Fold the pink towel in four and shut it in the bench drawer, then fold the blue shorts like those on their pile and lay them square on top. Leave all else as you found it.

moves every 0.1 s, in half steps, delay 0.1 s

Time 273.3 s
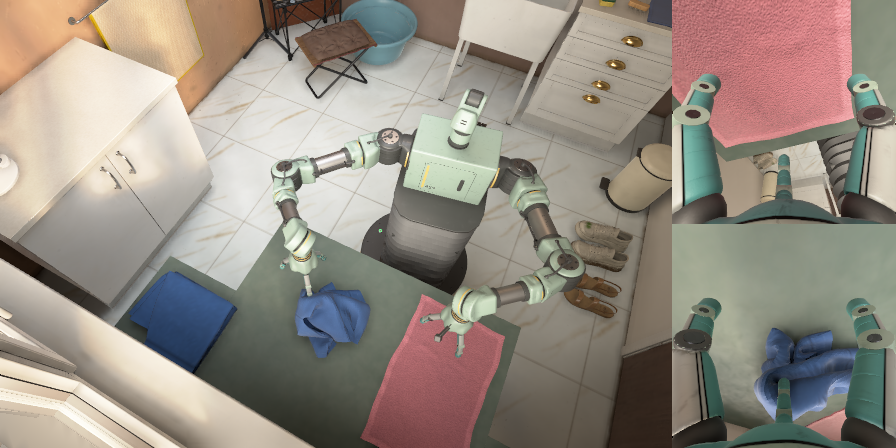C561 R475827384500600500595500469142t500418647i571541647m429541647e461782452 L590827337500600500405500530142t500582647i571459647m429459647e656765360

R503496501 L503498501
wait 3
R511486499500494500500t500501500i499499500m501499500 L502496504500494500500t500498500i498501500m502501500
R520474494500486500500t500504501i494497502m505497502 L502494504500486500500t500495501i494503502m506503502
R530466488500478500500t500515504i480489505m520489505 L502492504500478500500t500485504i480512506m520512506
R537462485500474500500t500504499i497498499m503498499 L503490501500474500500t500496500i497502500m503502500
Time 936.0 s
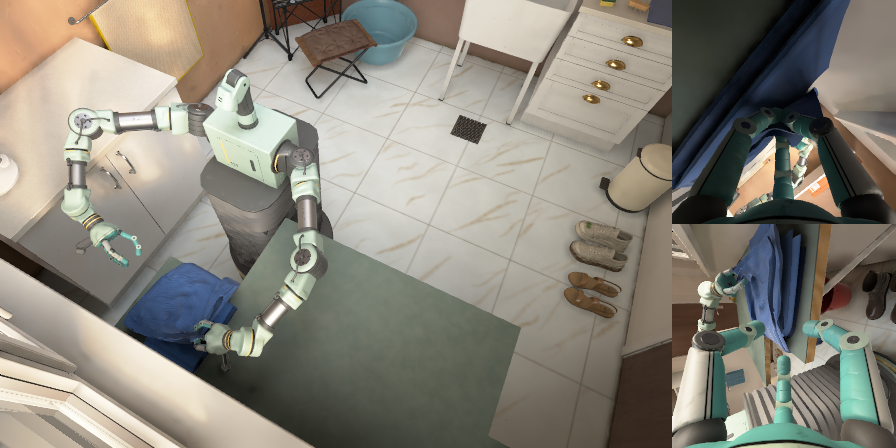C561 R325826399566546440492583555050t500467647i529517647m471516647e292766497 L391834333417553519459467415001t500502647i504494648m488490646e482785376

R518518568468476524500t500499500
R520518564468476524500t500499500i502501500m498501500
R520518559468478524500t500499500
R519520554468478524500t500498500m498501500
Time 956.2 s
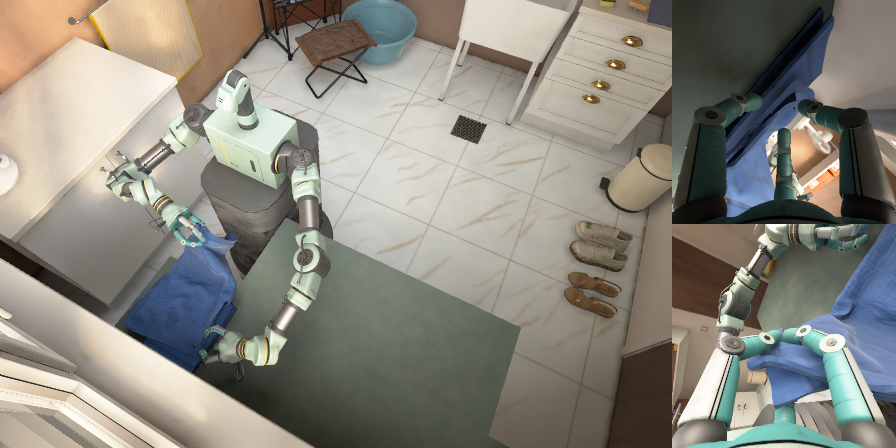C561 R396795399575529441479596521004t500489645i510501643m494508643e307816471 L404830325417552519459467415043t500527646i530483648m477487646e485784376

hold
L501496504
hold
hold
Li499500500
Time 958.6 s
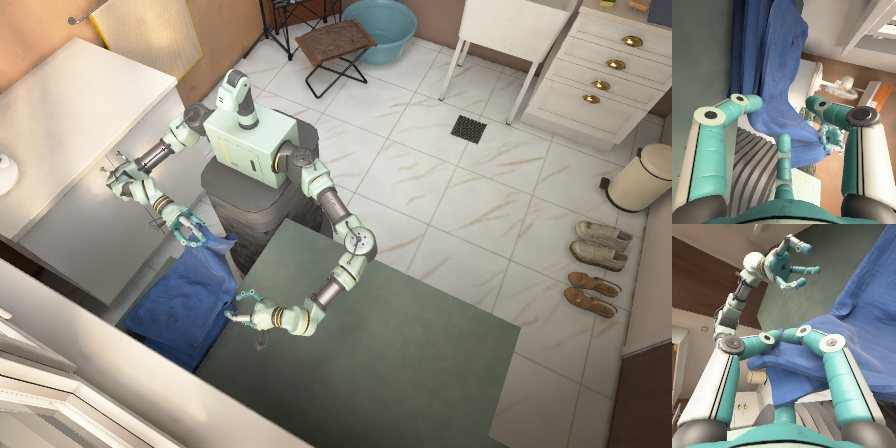C561 R396795399575529441479596521004t500489645i510501643m494508643e307816471 L425815351411536527455427448058t500537647i532481647m468482647e520782389

L533478574474516522500m498499500
L531482575475514520500t500503500i502499500m498499500
L529484575475512520500
L524488573478508521500t500503500i502499500m498499500
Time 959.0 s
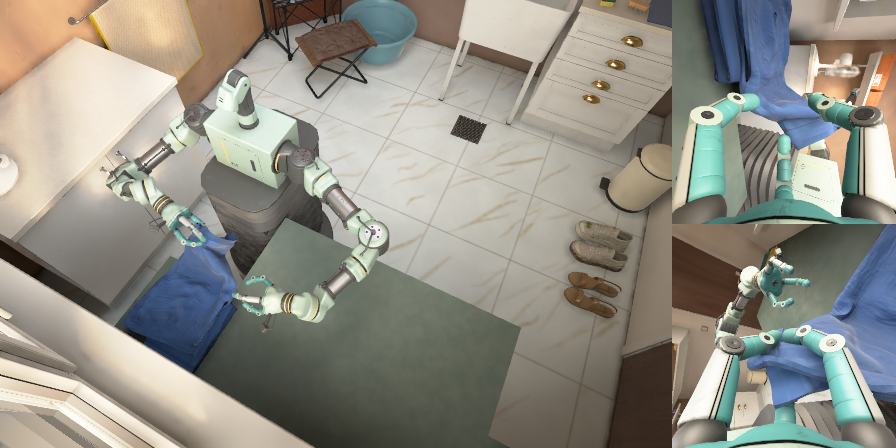C561 R396795399575529441479596521004t500489645i510501643m494508643e307816471 L430812362409530529461416463064t500540647i534480647m466480647e530785395

L520490571480506519500m498499500
L518490571481506518500t500503500i503499500m497498500
L513490569483506517500t500502500
L511492566483506517500t500502500i502499500m498499500
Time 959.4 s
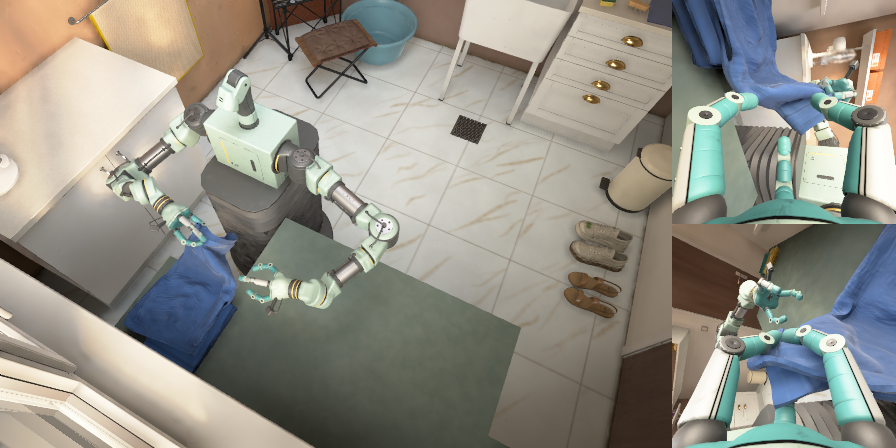C561 R396795399575529441479596521004t500489645i510501643m494508643e307816471 L434811375407522529470408476070t500543646i537479647m463479646e540787405

L508494563484506516500
L507494559484506516500t500502500i502499500m498499500
L505496553487504513500t500501500
L504496546489504512500
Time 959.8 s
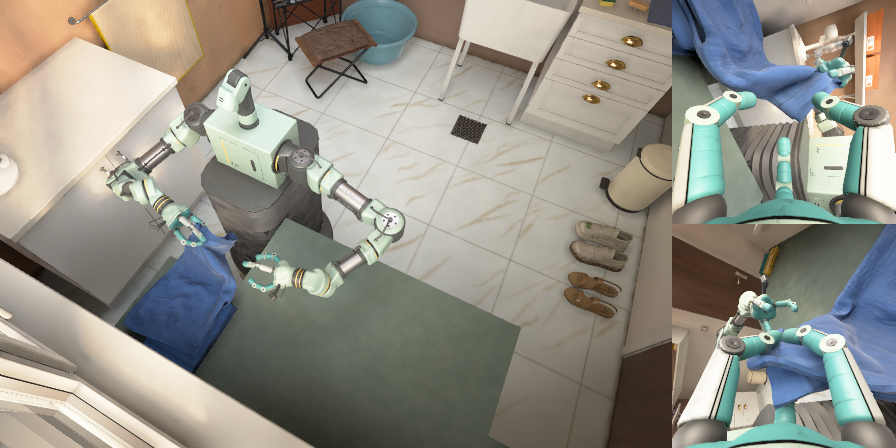C561 R396795399575529441479596521004t500489645i510501643m494508643e307816471 L435810384406517530478404485073t500545646i538478647m461478646e545788410

L503496532
L501498517495502504500
L499496508
hold
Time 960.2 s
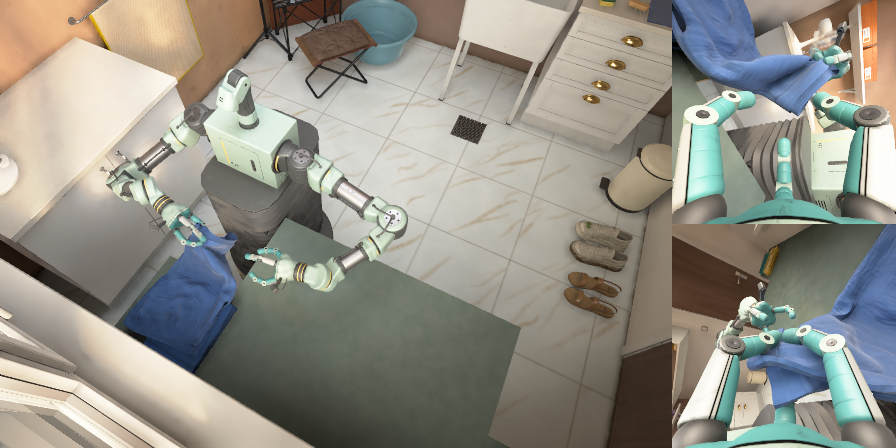C561 R396795399575529441479596521004t500489645i510501643m494508643e307816471 L435810388406515531481403488074t500545646i539478647m461477646e546788412

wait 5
L497498503
hold
hold
hold
hold
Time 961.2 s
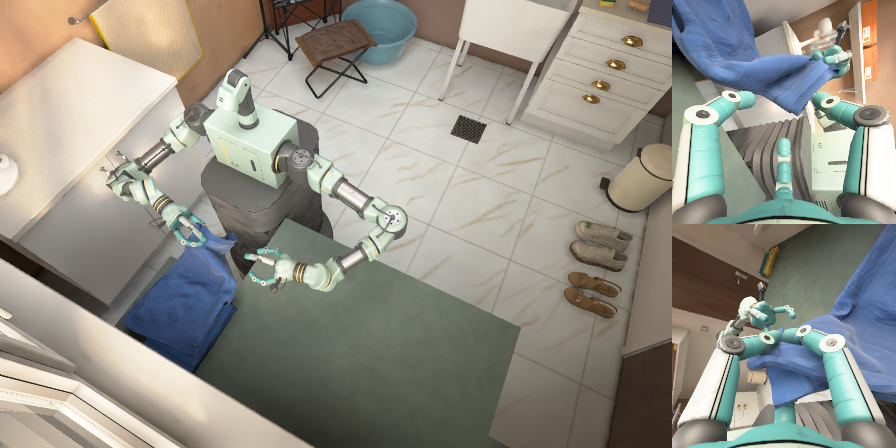C561 R396795399575529441479596521004t500489645i510501643m494508643e307816471 L435810388406515531481403488074t500545646i539478647m461477646e546788411

R499492498500504497500 L498494501499498498500
R498488491502508496500 L497490500500496497500
R496484485504512492500 L496486498499492496500
R495482481505514491500 L495484497499490496500
R492480478507516489500 L495482497499490496500
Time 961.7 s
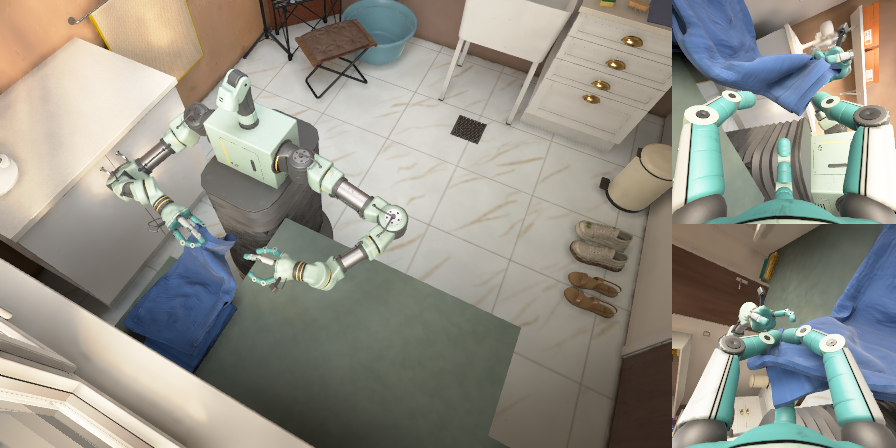C561 R395793397573528438483596523004t500489645i510501643m494508642e307816470 L435809387406516529480403488074t500545646i539478647m461477646e546788412

R492480475507516489500 L493482498498490494500
R493478472507518486500 L492480496499488493500
R491480471507520486500 L491480495499488493500
R490480469507520486500 L492480494499488493500
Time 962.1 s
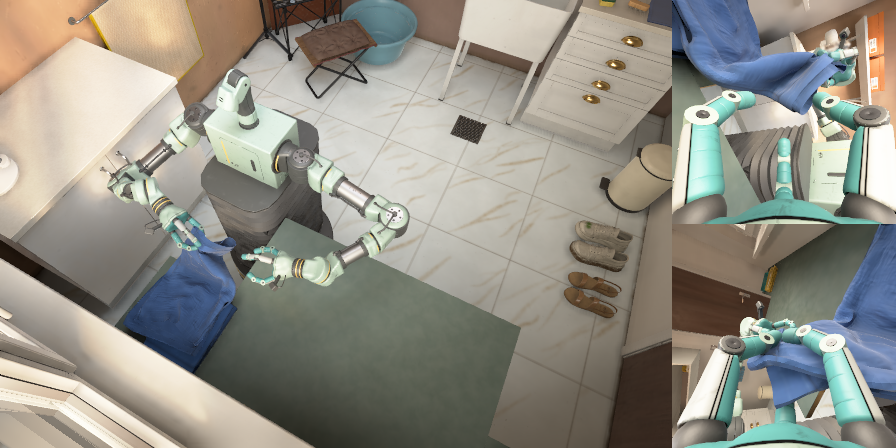C561 R394790392568525432493596528004t500489645i510501643m494508642e309816467 L433806386405520522477404487074t500545646i539478647m461477646e547788413

R487482469507522486500 L492478494498488494500
R489482468506522485500 L492478494496486493500
R487484469506522485500 L492478496496486493500
R487486469504520486500 L492480496499488493500
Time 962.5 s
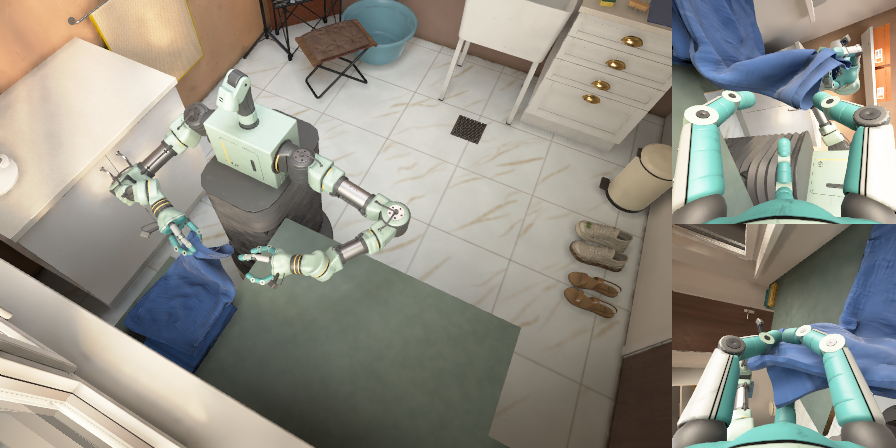C561 R392788387563523426502595532004t500489645i510501643m495508642e311817465 L432804384404524516474404486074t500545646i539478647m461477646e548787414

R489486471504520486500 L492480496499488493500
R488486473503518487500 L493480495498488494500
R488488473503518487500 L493482495498490494500
R489488478502516490500 L493482498499492496500
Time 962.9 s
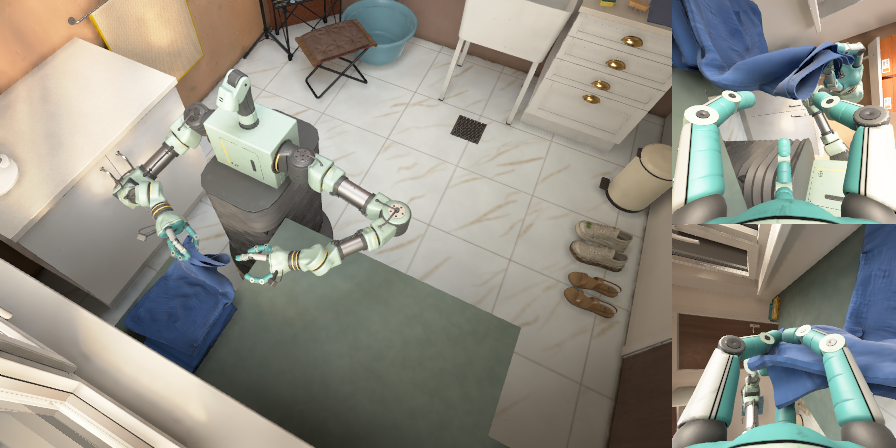C561 R390786381555521419514593533004t500489645i510501643m495508642e315818462 L431801383404528509471405485074t500545646i539478647m461477646e548786414

R490492482502514490500 L493486498499492496500
R493494488
hold
hold
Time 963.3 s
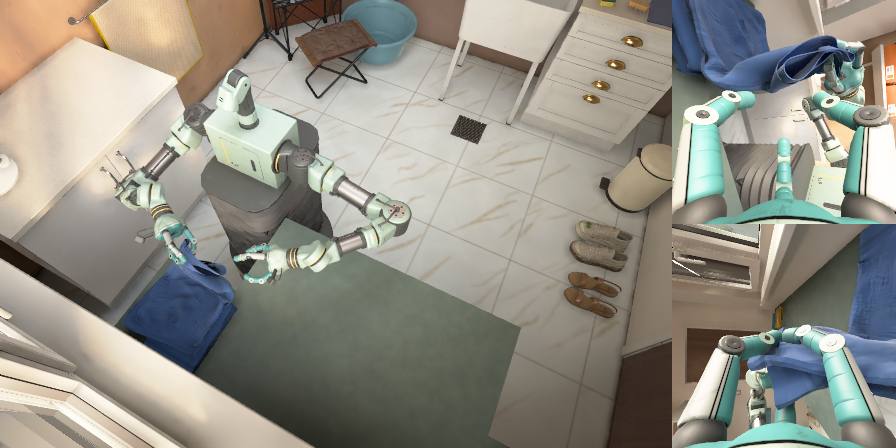C561 R389785378551519416519592533004t500489645i510501643m495508642e316819460 L431800382405530505470406484074t500545646i539478647m461477646e548786414

R500496503
L500496503
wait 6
L497498500503500503500t500501500
L496500493505500506500i501499500
L494504487510498509500
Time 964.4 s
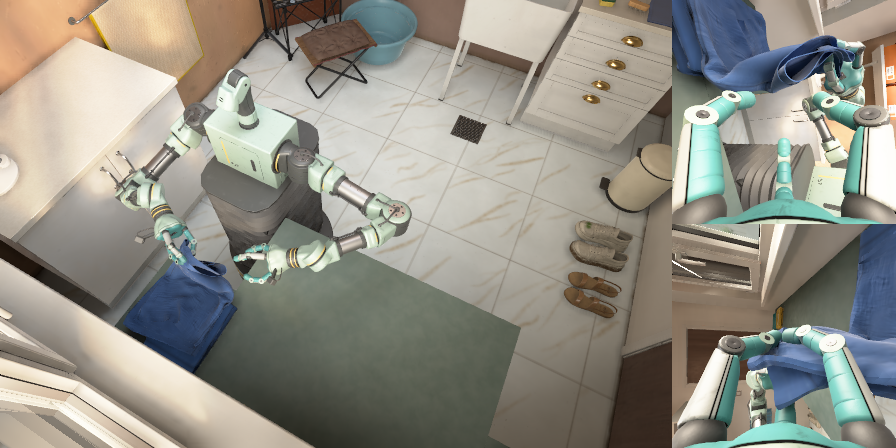C561 R389785378551519416520592533004t500489645i510501643m495508642e316819460 L430800382404529505471406484074t500545646i539478647m461477646e548786414

L494504484512498511500t500501500m499499500
L493506482513498513500
L492504481513496515500t500502500i501499500m498499500
L491506479514496517500
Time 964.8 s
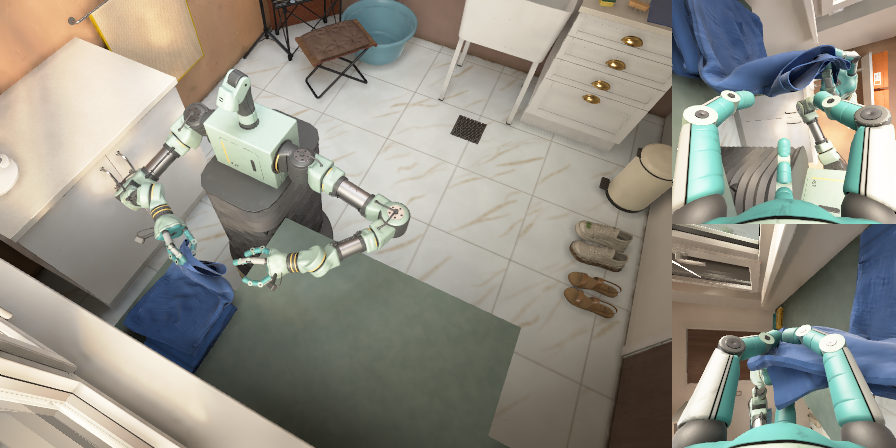C561 R389785378551519416520592533004t500489645i510501643m495508642e316819460 L430800379403524506476405478076t500546646i540477647m460477646e547786413

L489506478517496517500t500502500i502499500
L488508476517496517500
L488508476518496519500i502499500m499499500
L488508479518496519500t500501500e484506477
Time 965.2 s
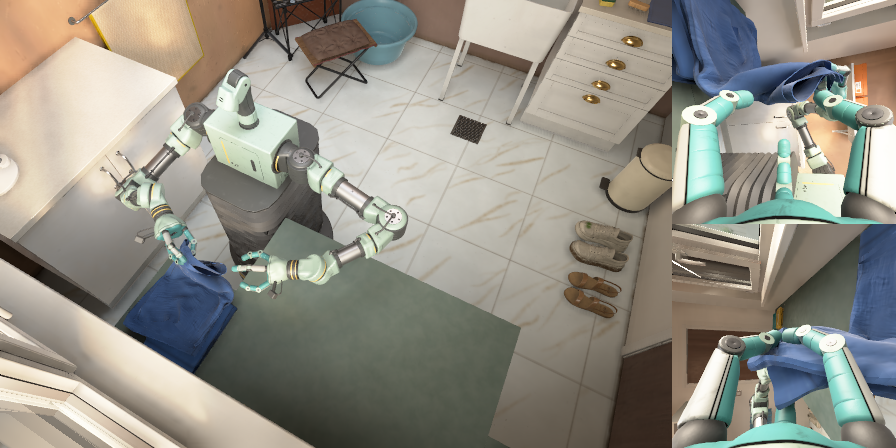C561 R389785378551519416520592533004t500489645i510501643m495508642e316819460 L428802375401514506485406469079t500548646i541476647m459476646e545788410

L488506479518496519500m499499500e484506477
L483506480517496520500e478508474
L479506484517498520500
L467508488516498523500
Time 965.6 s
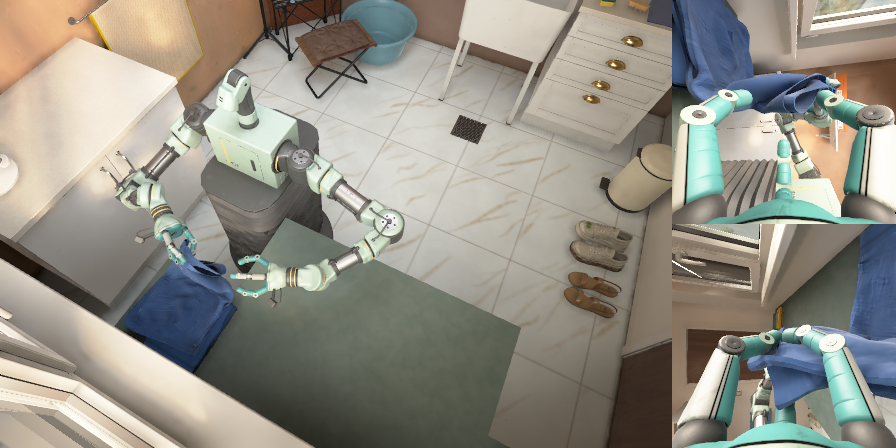C561 R389785378551519416519592533004t500489645i510501643m495508642e316819460 L426803371400503505496409460081t500548646i542476647m458476646e543789407

L456506497515500521500
L451506504512500521500
L452504511511500517500
L456500516507500512500
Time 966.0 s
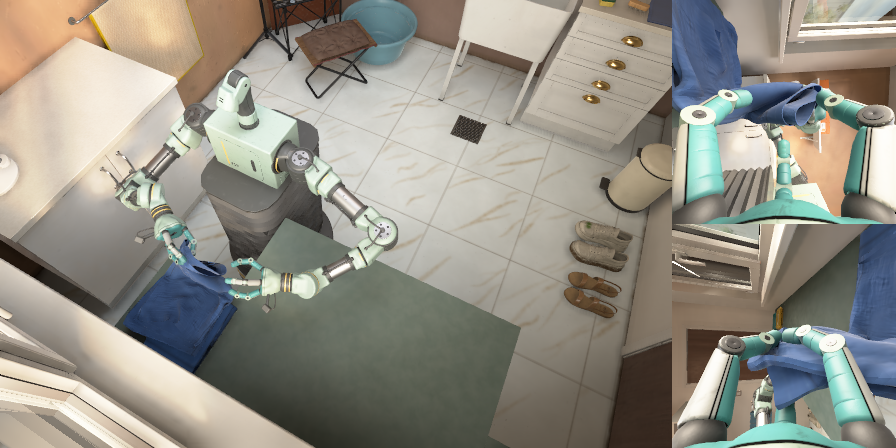C561 R389785378551519416520592533004t500489645i510501643m495508642e316819460 L419804370401489504508413452081t500549646i542476647m458476646e536793401

L460498520
L463496521
L465496521
L468496518
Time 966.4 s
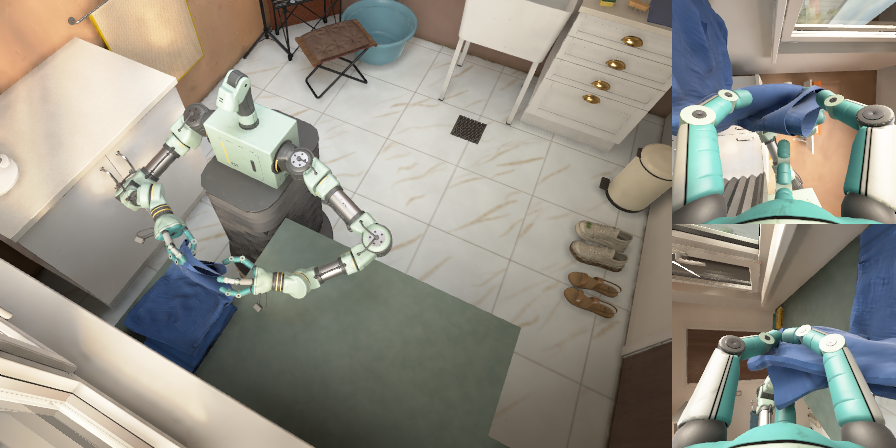C561 R389785378551519416520592533004t500489645i510501643m495508642e316819460 L414804372401485504511415449081t500549646i542476647m458476646e534795399

L473498517
L480498514
hold
hold
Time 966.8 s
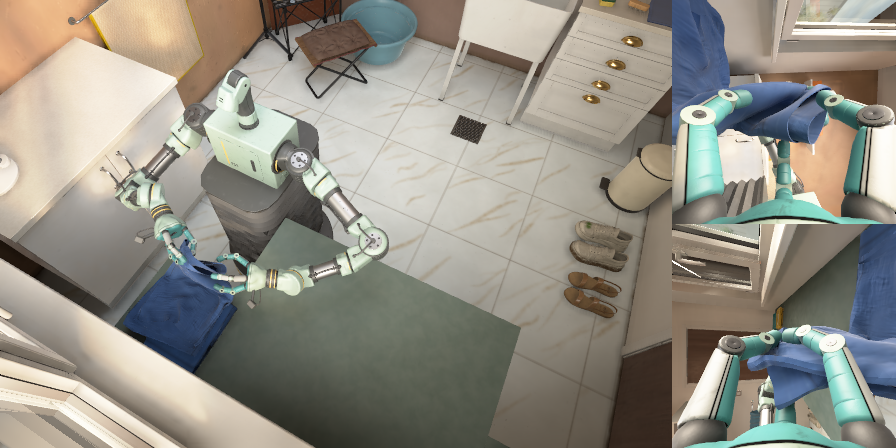C561 R389785378551519416520592533004t500489645i510501643m495508642e316819460 L409804374401485504511415449081t500549646i542476647m458476646e531797397

hold
hold
L497496500t500497500i497502500m503502500
L497494497t500491499i489506498m511507498
L496494495t500498500i498501500m502502500
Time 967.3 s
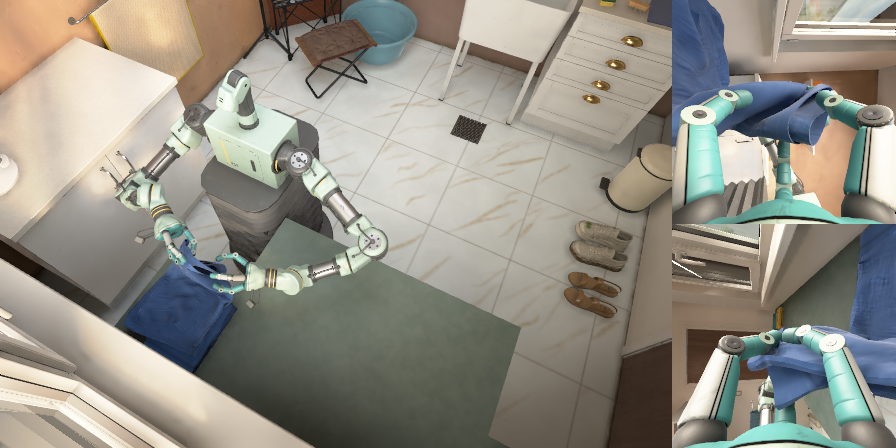C561 R389785378551519416519592533004t500489645i510501643m495508642e316819460 L408804374401485504511415449078t500547646i541477647m460476646e531797397

Lt500487498i484509497m515509497
Lt500501501i502499501m498498501
Lm497498501
Lt500503501i505497501m495497502
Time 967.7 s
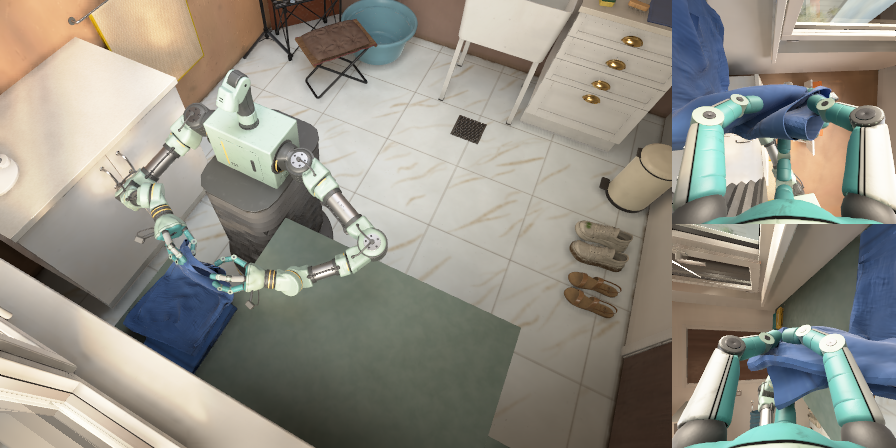C561 R389785378551519416520592533004t500489645i510501643m495508642e316819460 L408804373401485504511415449061t500540646i532481646m468481646e531797396

L498496501
Lt500496500i497502500m503502500
Lt500493499i491506498m509506498
L497498503t500497500i498501500m503502500
Lt500493499i492504498m508505498
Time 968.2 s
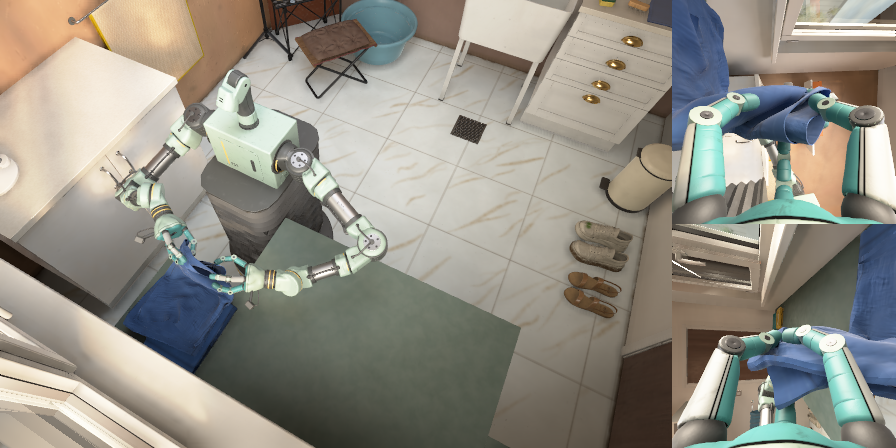C561 R389785378551519416520592533004t500489645i510501643m495508642e316819460 L408804373401485504511415449057t500537646i531482646m469482646e530797396

Lt500489498i488507497m512507497
L498496501t500485496i482510494m518510494
Lt500485495i483510493m517510493
Lt500490498i489506497m511506497
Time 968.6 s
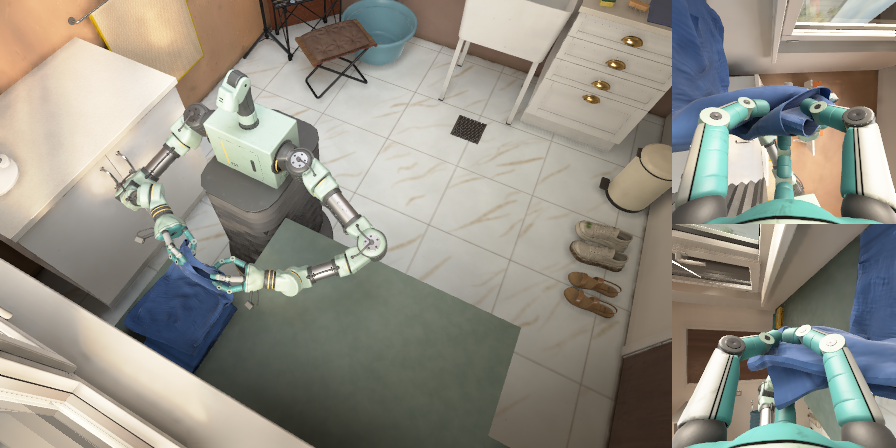C561 R389785378551519416520592533004t500489645i510501643m495508642e316819460 L408804373401485504511415449028t500525644i518490642m482490642e530797396

Lt500497501i498501501m502501501
Lt500501502i503498503m498498503
Lt500504502i506497503m495497503
Lt500507503i509495504m491495504
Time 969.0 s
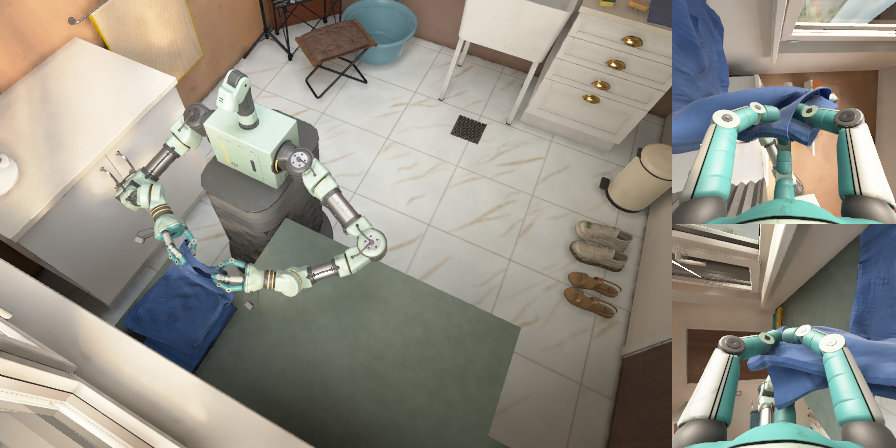C561 R389785378551519416520592533004t500489645i510501643m495508642e316819460 L408804373401485504511415449018t500519644i514492642m486492642e530797396

Lt500509503i511494504m489494504
Lt500508502i509495503m491495503
hold
Lt500502500
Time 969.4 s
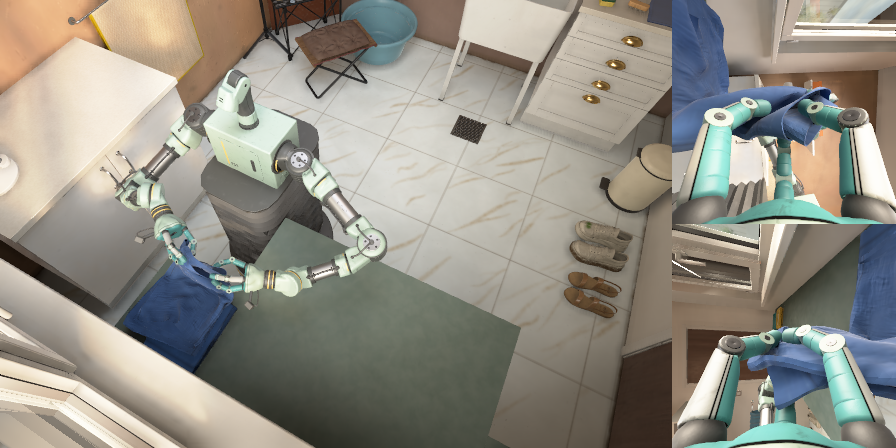C561 R389785378551519416520592533004t500489645i510501643m495508642e316819460 L408804373401485504511415449041t500529647i524486646m476486647e530797396

Lm499499500
Lm501500500
Lt500493498i491505497m510506496
Lt500485495i482510492m519511491
L501498504t500479491i475514487m525514486
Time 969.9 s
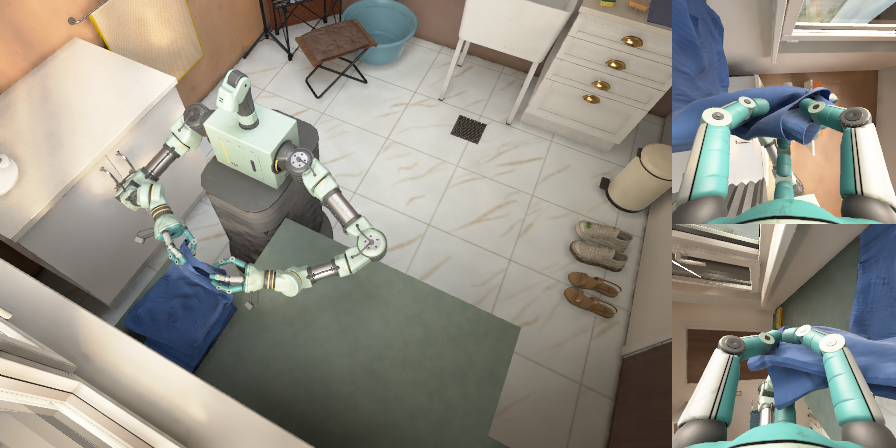C561 R389785378551519416520592533004t500489645i510501643m495508642e316819460 L408804373401485504511415449034t500526646i522488645m480488645e530797396

Lt500481492i478513488m522512488
Lt500489496i488507494m513507494
L501498504i489504496
Lt500493498i490503496m511505495
L501498507t500490496i487505494m514507493
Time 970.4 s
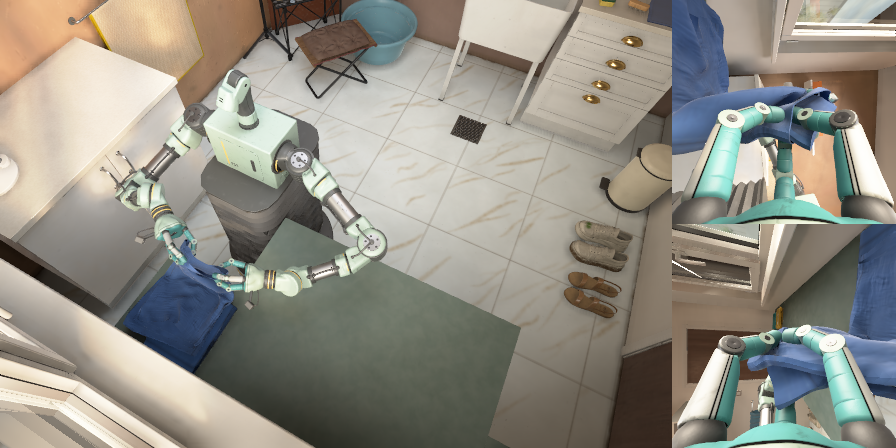C561 R389785378551519416519592533004t500489645i510501643m495508642e316819460 L408804373401485504511415449006t500513642i509497641m491496641e530797396

Lt500489495i486506492m516507491
L501498507t500486493i483507489m519509488
L502496506t500482490i478510484m524512483
L504496507t500481488i476511482m525513481
